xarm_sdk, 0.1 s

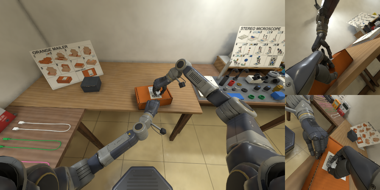R 581 -108 846, 5 1 -100, -7 100 0, 6, tips 15 32 124, 15 62 125, 7 44 75, -10 40 66, -21 39 60. L 513 -100 806, 65 -30 -70, -64 29 -71, 7, tips 15 -31 124, 15 -62 125, 7 -44 74, -10 -40 66, -21 -40 59. Base. Head 0 48. Camera 112 -1 1359, 67 0 -74, 0 -100 0
right.set_servo_cartesian([580.8, -108.4, 845.9, 179.8, 2.9, -176.0])
right.set_gripper_position(54)
right.move_thumb(14.8, 31.5, 124.3)
right.move_index(15.3, 61.8, 125.2)
right.move_middle(6.5, 43.5, 74.6)
right.move_ring(-9.7, 40.3, 66.2)
right.move_little(-21.5, 39.0, 59.7)
left.set_servo_cartesian([513.2, -99.6, 805.7, -134.7, 0.0, -114.6])
left.set_gripper_position(60)
left.move_thumb(15.4, -31.2, 124.0)
left.move_index(15.3, -62.2, 125.2)
left.move_middle(6.6, -43.8, 74.2)
left.move_ring(-9.8, -40.4, 66.0)
left.move_little(-21.0, -39.6, 59.2)
base.move(0.0, 0.0, 0.0)
head.move(-0.1, 48.0)

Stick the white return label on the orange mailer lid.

right.set_servo_cartesian([564.1, -111.3, 842.2, 180.1, 2.4, -175.9])
right.set_gripper_position(60)
right.move_thumb(15.0, 31.2, 124.4)
right.move_index(15.2, 63.0, 125.6)
right.move_middle(6.0, 43.4, 74.4)
right.move_ring(-10.5, 40.3, 65.9)
right.move_little(-21.2, 38.9, 60.0)
left.set_servo_cartesian([513.5, -99.7, 805.7, -134.8, 0.0, -114.5])
left.set_gripper_position(63)
left.move_thumb(15.5, -31.2, 124.0)
left.move_index(15.1, -62.8, 125.5)
left.move_ring(-9.8, -40.4, 66.1)
left.move_little(-21.6, -39.6, 58.6)
head.move(0.1, 48.1)
